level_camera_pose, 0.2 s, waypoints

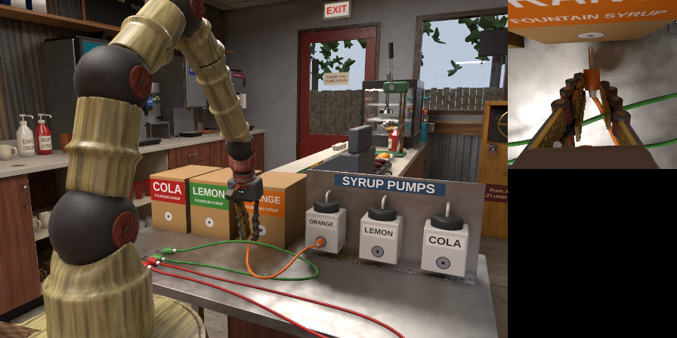R -12 395 1088, 9 98 19, 90 0 -44, 20. Base. Camera 1264, 0 18 98, 100 1 0
R497599522509598519590500456020 B500500500

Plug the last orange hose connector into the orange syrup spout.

R498598524509598519590500455000
